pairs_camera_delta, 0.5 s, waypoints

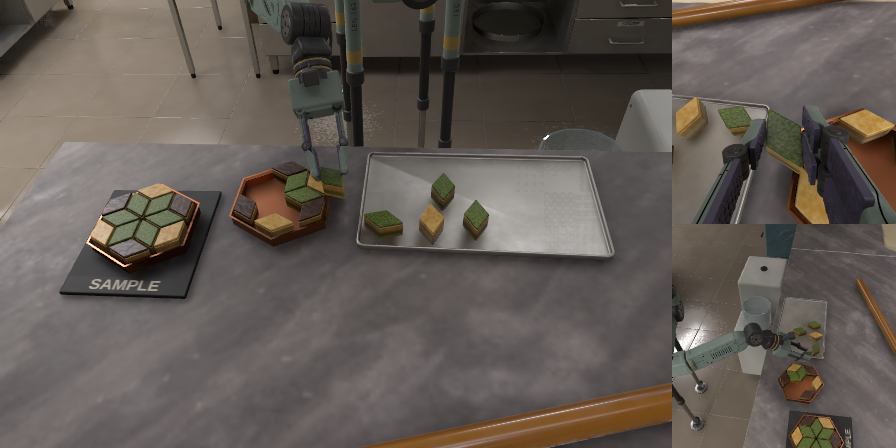R -11 -95 897, 16 98 -11, -98 17 8, 33. Camera 1541, -7 -69 -72

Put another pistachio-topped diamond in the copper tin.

position x=-78 y=+20 z=+1 rotation rx=+1.2 ry=+8.5 rz=+7.8 grip=-3
